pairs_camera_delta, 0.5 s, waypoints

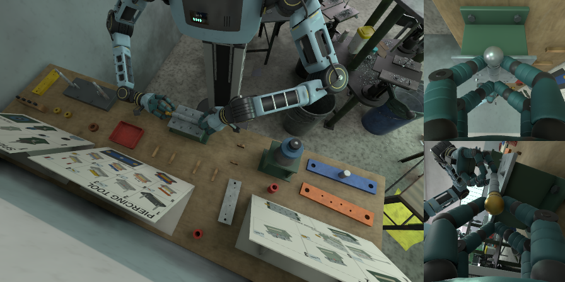R -174 -132 817, 92 34 -19, -8 65 76, 12, tips 18 -14 131, 19 14 131, -19 6 128, -19 -5 128. L -30 -71 758, -56 10 82, -39 85 -36, 12, tips 18 13 131, 19 -15 130, -19 -6 128, -19 6 128. Base. Camera 1558, -4 -41 -91

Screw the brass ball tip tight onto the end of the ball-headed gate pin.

R: position x=-3 y=-3 z=-21 rotation rx=+65.6 ry=+24.0 rz=-13.7 grip=-12 thumb thumb_x=+0 thumb_y=+15 thumb_z=-6 index index_x=+0 index_y=-23 index_z=-11 middle middle_x=+0 middle_y=-12 middle_z=-7 ring ring_x=+0 ring_y=+12 ring_z=-7 | L: position x=+0 y=+1 z=+2 grip=-12 thumb thumb_x=+0 thumb_y=-14 thumb_z=-6 index index_x=+0 index_y=+20 index_z=-8 middle middle_x=+0 middle_y=+11 middle_z=-6 ring ring_x=+0 ring_y=-11 ring_z=-6 | base forward=+0 left=+0 turn_left=+0.0
